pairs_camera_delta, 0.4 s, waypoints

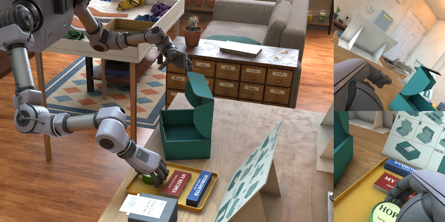R -51 201 1596, 6 66 75, 97 12 -19, 54, tips 15 12 124, 23 80 125, 5 82 125, -14 78 122, -35 78 109. L 32 -180 2082, -29 65 -70, -94 -6 33, 96, tips 15 12 123, 25 -101 126, 5 -107 125, -16 -106 122, -39 -100 104. Base. Camera 1781, 2 -89 -46

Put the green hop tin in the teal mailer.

R: position x=+0 y=-10 z=-5 grip=-18 thumb thumb_x=+1 thumb_y=+16 thumb_z=-2 index index_x=+0 index_y=-8 index_z=-1 middle middle_x=+0 middle_y=-5 middle_z=-1 ring ring_x=+0 ring_y=-3 ring_z=+0 little little_x=+0 little_y=-2 little_z=+0 | L: thumb thumb_x=+0 thumb_y=+0 thumb_z=+0 index index_x=+1 index_y=-3 index_z=-1 middle middle_x=+0 middle_y=+0 middle_z=+0 ring ring_x=+0 ring_y=+0 ring_z=+0 little little_x=-1 little_y=-2 little_z=-2
